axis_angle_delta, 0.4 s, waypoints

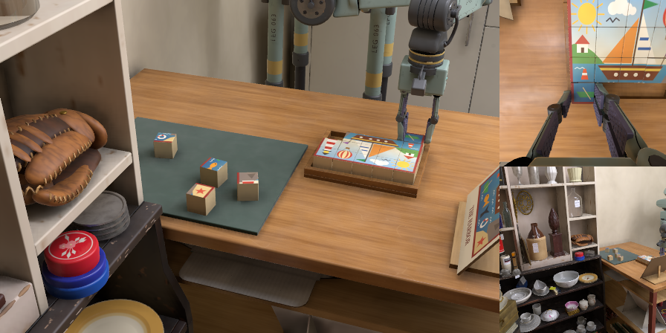R 579 306 58, 0 0 -100, -1 -100 0, 37. Base. Camera 1742 383 657, -80 -30 -52, -34 94 -1

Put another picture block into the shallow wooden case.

position: 0.0 0.0 -0.1; rotation: 0.50 -0.83 -0.25 0.1; gripper: 5.2
base: 0.0 0.0 0.0
